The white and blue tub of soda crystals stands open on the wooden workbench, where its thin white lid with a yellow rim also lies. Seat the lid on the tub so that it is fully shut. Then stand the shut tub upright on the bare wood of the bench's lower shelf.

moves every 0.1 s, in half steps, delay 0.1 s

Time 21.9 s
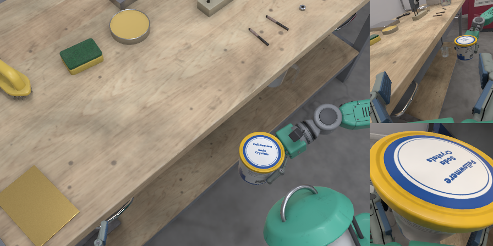C560 R548766373416530455453500588102e676731394 L478710308537517591593500463116e438710177

R501524498e501538498 L500528496e499538502
R501516498e501530498 L500518496e499528502
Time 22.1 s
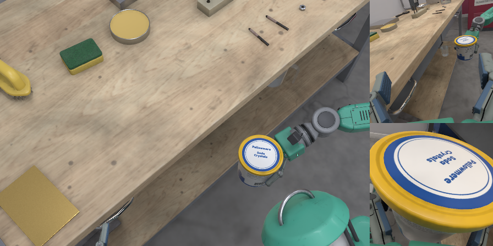C560 R548769373416530455453500588102e676735394 L478714308537518591593500463116e438714177

R501508498 L501508498
hold
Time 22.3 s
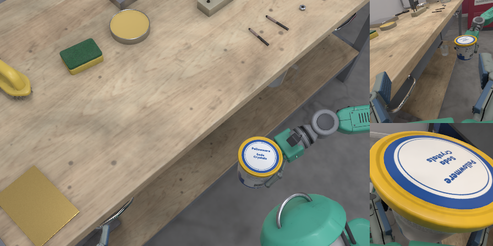C560 R548770373416530455453500588102e676737394 L478715308537517591593500463116e438716177

hold
hold
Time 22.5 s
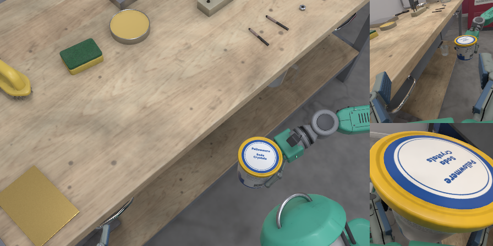C560 R548770373416530455453500588102e676737394 L478715308537517591593500463116e438715177

hold
R499516497500502500500
R495538497500504500500
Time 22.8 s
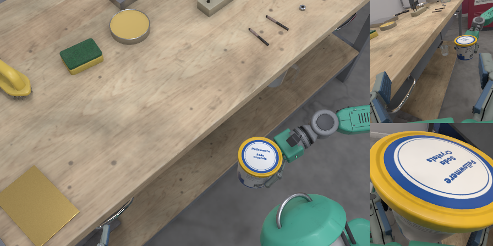C560 R548771373416530455453500588102e676737394 L478715308537517591593500463116e438715177

R489564496500508500500
R486584497500512500500
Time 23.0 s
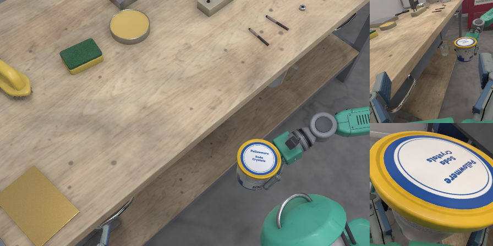C560 R547776373415530457455500589102e674739396 L478715308537518591593500463116e438715177

R484596496500512500500
R486602497501512498500
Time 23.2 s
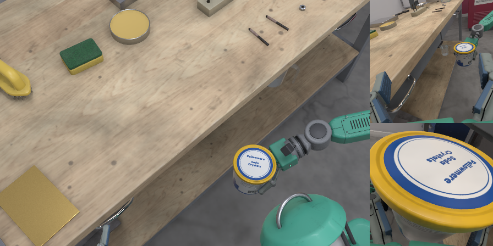C560 R545787373413530461459500591102e670742398 L478715308537518591593500463116e438715177

R486602497501512498500
R485602498500512500500
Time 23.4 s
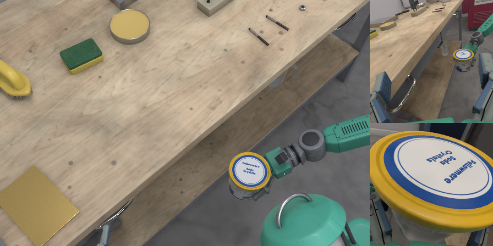C560 R543798373411530465463500593102e667749399 L478715308537518591593500463116e438715177

R479600500500512500500
R474596506500514500500
